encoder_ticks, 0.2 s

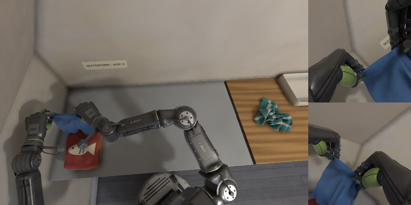R joints 115 9 -103 80 38 -52 103, 653 98 286, 59 35 -73, 78 -3 62, 0, tips 19 38 125, 21 54 127, 2 49 125, -13 47 122, -27 49 109. L joints 88 41 -60 73 74 -36 -1, 717 202 289, 63 -25 -73, -63 39 -67, 2, tips 12 -36 124, 22 -52 126, 4 -53 128, -13 -47 122, -27 -49 110. Torso joints 262. Base. Camera 225 -17 920, 37 -28 -89, -60 -80 0
3355,2146,879,2959,2475,1453,3220,0,19,38,125,21,54,127,2,49,125,-13,47,122,-27,49,109,3045,2512,1361,2876,2895,1633,2036,2,12,-36,124,22,-52,126,4,-53,128,-13,-47,122,-27,-49,110,262,0,0,2048

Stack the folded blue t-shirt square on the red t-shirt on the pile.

3339,2149,878,2965,2457,1451,3230,0,20,73,107,19,29,116,5,40,120,-13,47,122,-27,49,109,3032,2512,1359,2877,2891,1640,2037,0,20,-72,107,19,-31,117,5,-38,120,-13,-47,122,-27,-49,110,262,0,0,2048
